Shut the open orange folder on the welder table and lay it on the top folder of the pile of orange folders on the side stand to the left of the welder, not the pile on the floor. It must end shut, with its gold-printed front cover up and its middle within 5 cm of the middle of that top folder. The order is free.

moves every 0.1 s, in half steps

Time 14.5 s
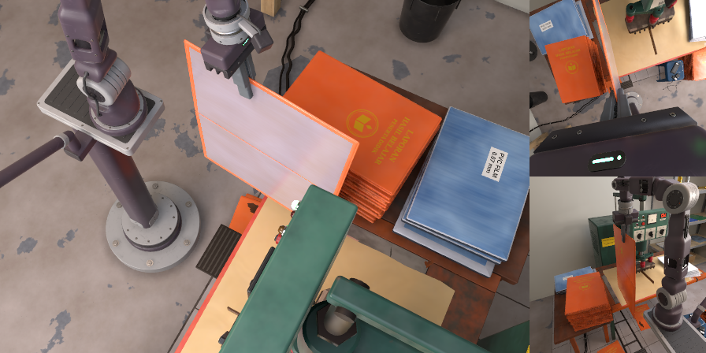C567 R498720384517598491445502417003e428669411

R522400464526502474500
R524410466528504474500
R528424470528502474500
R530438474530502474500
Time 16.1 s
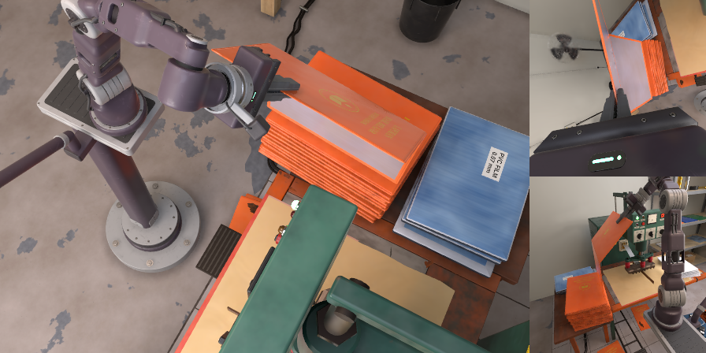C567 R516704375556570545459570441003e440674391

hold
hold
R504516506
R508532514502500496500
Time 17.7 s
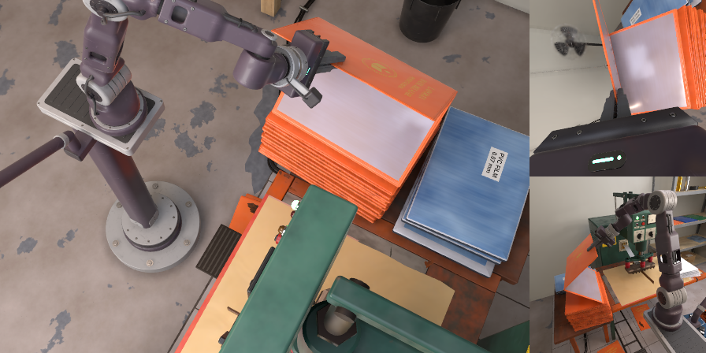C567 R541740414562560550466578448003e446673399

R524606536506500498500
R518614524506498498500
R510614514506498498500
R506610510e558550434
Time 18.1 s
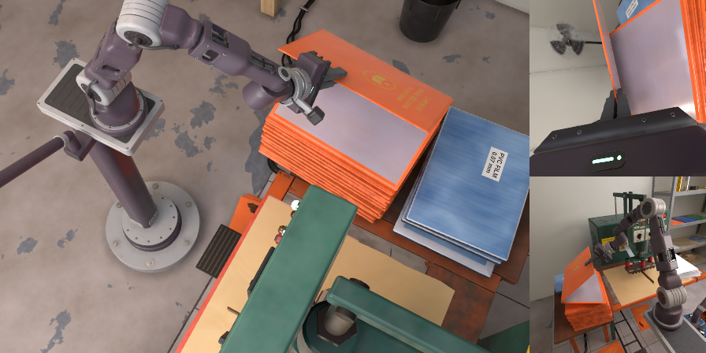C567 R545762419564556553468581451003e458680391

R504598504504500500500
R502582502
R500564500
R500546500500500500512
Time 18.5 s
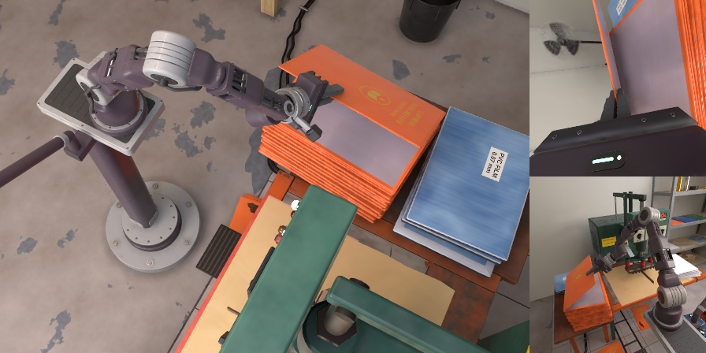C567 R545778419563556553468582452003e467690379

R500526500
R500512500
hold
hold
hold
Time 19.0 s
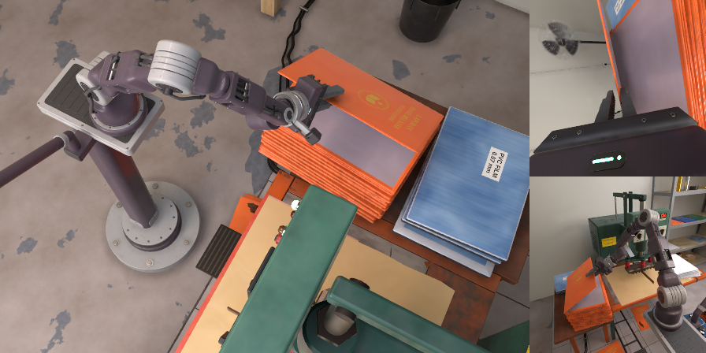C567 R545780420563556553468582452015e469693377

R492516490500500500508
R484534478500500500520
R478552468
R476562464500500500510
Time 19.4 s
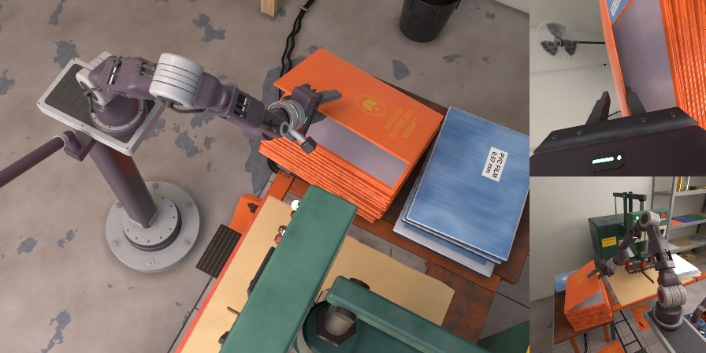C567 R543786416564556553468582452035e470697372

R476564464
R476558464
R478546470
R480534472
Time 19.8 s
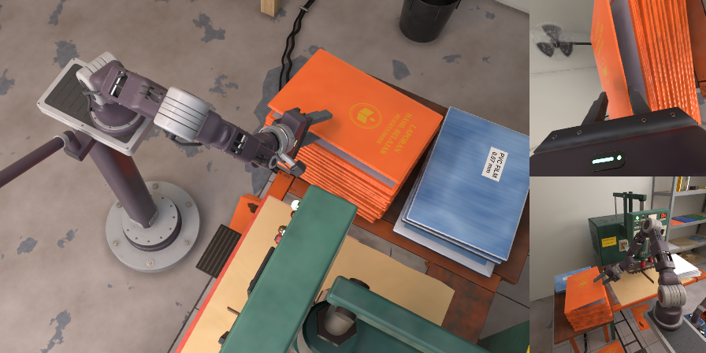C567 R538798409564556553468582453045e471706362

R480524472
R480516472
R480508472
R478502470500500502515
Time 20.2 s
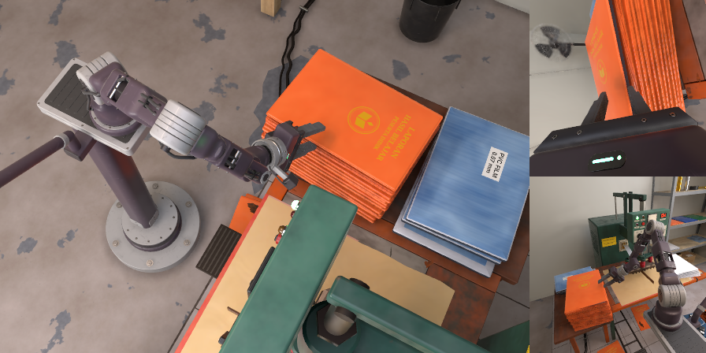C567 R534801403564556553468582453045e469708358

R472494464
R464484460500500500540
R452468456500500500540
R444452456500500500540
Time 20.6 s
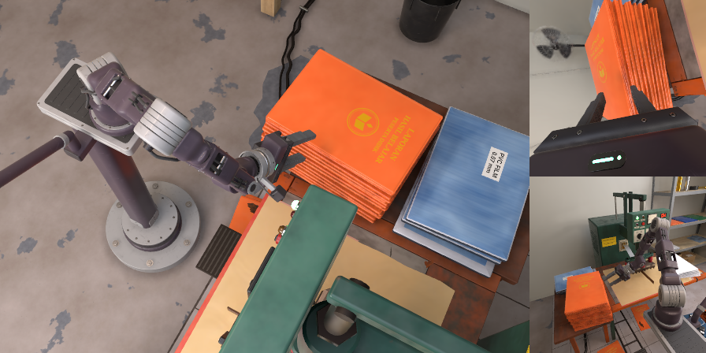C567 R527798395564556553467582453066e463704357

R446440460500498500540
R454438468500498500525
R464442476
R474452482
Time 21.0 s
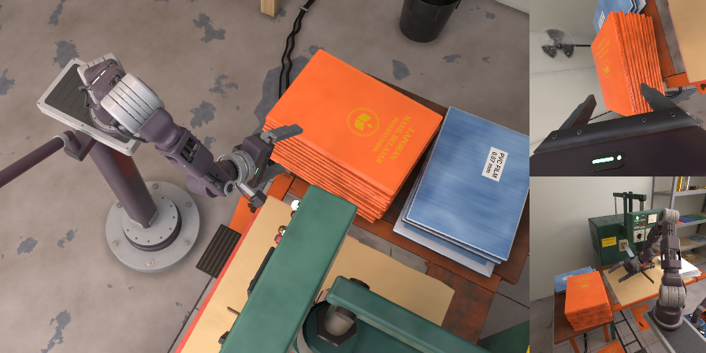C567 R518786388563556553468582452108e453692362

R486472490
R496490496
hold
R502500500
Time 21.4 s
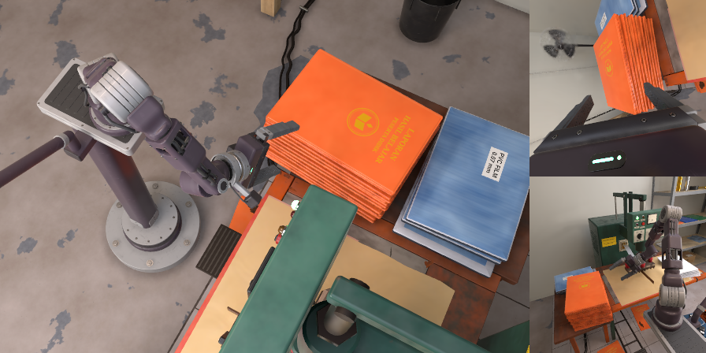C567 R516782387563556553468582452110e450690364

hold
hold
hold
hold
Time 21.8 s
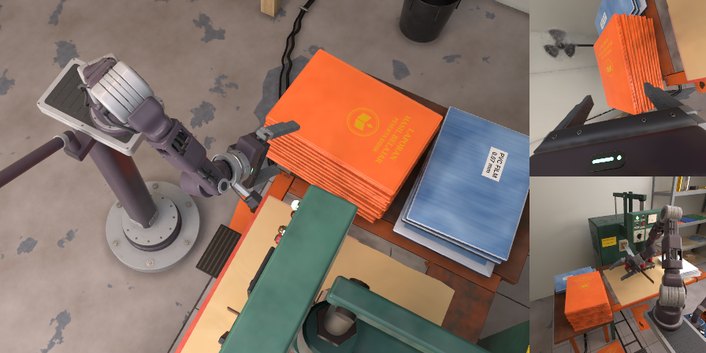C567 R516782387563556554468582452110e450690364

hold
hold
hold
hold
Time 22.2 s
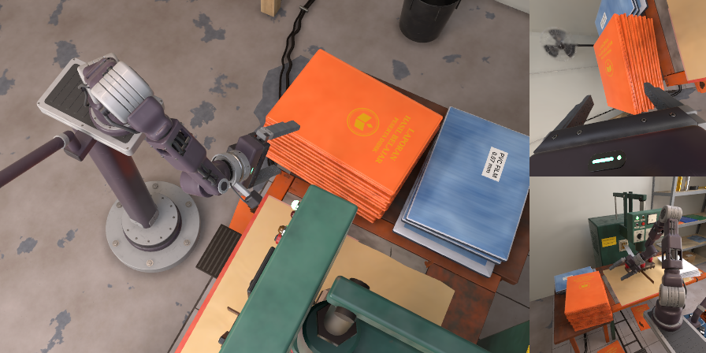C567 R516782387563556554468582452110e450690364

done
